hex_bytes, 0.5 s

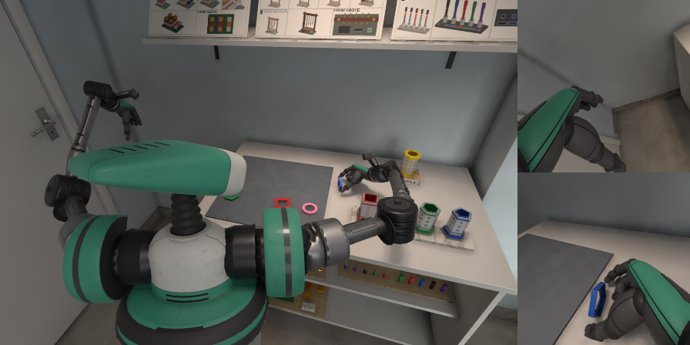R 306 753 935, -69 72 5, 11 3 99, 52, tips 15 1 124, 15 92 126, 6 43 72, -10 41 63, -21 40 57. L -507 497 991, 0 100 0, 0 0 -100, 96, tips 15 12 123, 21 -106 124, 4 -106 125, -13 -107 122, -28 -104 102. Base. Camera 784, -3 59 81, 100 5 0

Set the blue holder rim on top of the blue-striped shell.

8248007FB7F463F80674A8008008008008008008008008008008008007FE7FB80F800800800800800800000800800800800800800800800800800800800800800800800800800
